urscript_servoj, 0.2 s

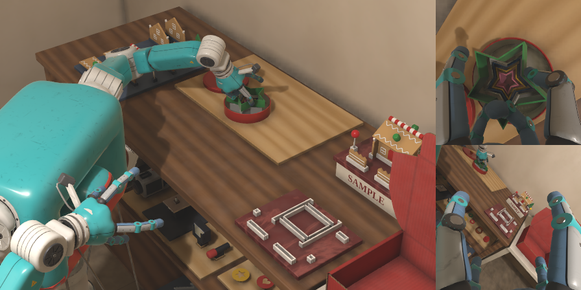R joints 29 74 16 141 117 -51 92, 310 -175 323, 32 91 -28, 94 -34 -5, 126, tips 0 -73 123, 72 0 123, 0 72 123, -72 0 123. L joints -27 66 41 123 -126 93 -32, 288 639 65, 31 39 -87, 80 -60 1, 61, tips 0 36 124, 73 0 123, 0 -38 123, 17 0 79. Torso joints 397. Camera 813 -1088 1204, -27 76 -59, 95 31 -3
servoj([0.5060, 1.2925, 0.2733, 2.4668, 2.0461, -0.8965, 1.6115]) # right
rq_move(0) # right
set_thumb([0.000, -0.073, 0.123]) # right
set_index([0.072, 0.000, 0.123]) # right
set_middle([0.000, 0.072, 0.123]) # right
set_ring([-0.072, 0.000, 0.123]) # right
servoj([-0.4781, 1.1525, 0.7234, 2.1383, -2.2042, 1.6313, -0.5652]) # left
rq_move(132) # left
set_thumb([0.000, 0.036, 0.124]) # left
set_index([0.073, 0.000, 0.123]) # left
set_middle([0.000, -0.038, 0.123]) # left
set_ring([0.017, 0.000, 0.079]) # left
set_torso([0.397])

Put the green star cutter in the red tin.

servoj([-0.4863, 1.1304, 0.7011, 2.1448, -2.2340, 1.5993, -0.5658]) # left
rq_move(162) # left
set_thumb([0.000, 0.029, 0.123]) # left
set_middle([0.000, -0.026, 0.121]) # left
